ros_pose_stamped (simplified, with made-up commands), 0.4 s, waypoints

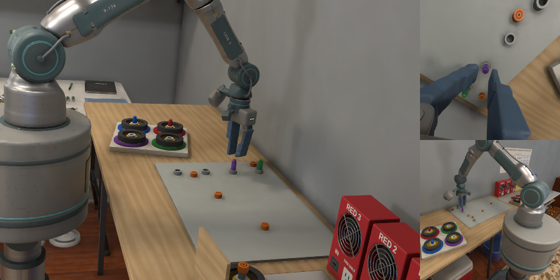R 623 124 79, 0 0 -100, -40 92 0, 24. Base. Camera 40 -1373 676, 30 89 -33, 95 -28 11
pose: {position: {x: 0.6227, y: 0.1239, z: 0.0794}, orientation: {x: -0.204, y: 0.979, z: 0.001, w: 0.000}}
gripper: {position: 0.0243}
base: {forward: 0.0000, left: 0.0000, turn_left: 0.000}

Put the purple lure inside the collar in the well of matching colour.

pose: {position: {x: 0.6246, y: 0.1207, z: 0.0392}, orientation: {x: -0.204, y: 0.979, z: 0.001, w: 0.001}}
